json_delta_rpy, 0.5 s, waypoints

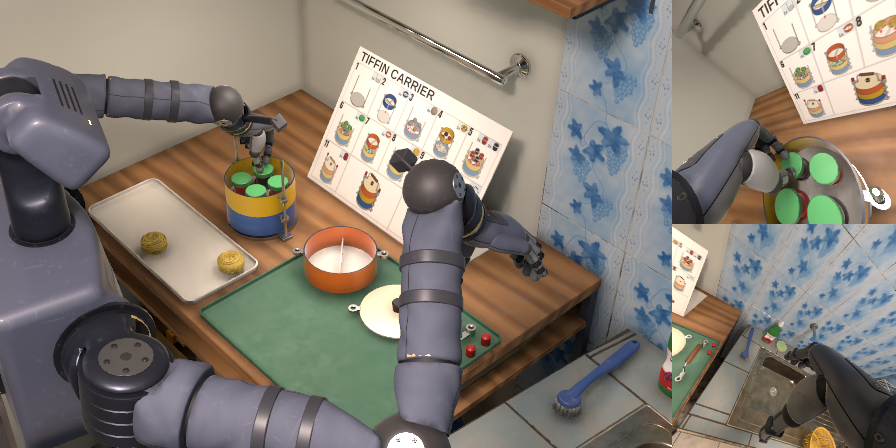R 569 -228 392, 0 0 -100, 100 0 0, 96, tips 15 -12 123, 21 106 124, 4 106 125, -13 107 122, -28 104 102. L 567 520 115, 2 0 -100, -77 -64 -1, 5, tips 15 -33 124, 15 -61 126, 7 -44 74, -10 -40 66, -21 -39 59. Base. Camera -93 -1064 1332, 36 69 -63, 88 -47 -1

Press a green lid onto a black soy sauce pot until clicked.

{"right": {"position": {"x": 0.5, "y": 0.1, "z": -0.1}}, "left": {"position": {"x": -12.7, "y": -15.8, "z": 4.4}, "rotation": {"roll": -0.1, "pitch": 0.7, "yaw": 0.0}, "thumb": {"thumb_x": 0.7, "thumb_y": -0.2, "thumb_z": -0.5}, "index": {"index_x": -0.5, "index_y": -0.2, "index_z": 0.0}, "middle": {"middle_x": 0.0, "middle_y": 0.0, "middle_z": 0.1}, "ring": {"ring_x": -0.1, "ring_y": 0.0, "ring_z": 0.1}, "little": {"little_x": 1.0, "little_y": 0.0, "little_z": -0.2}}}
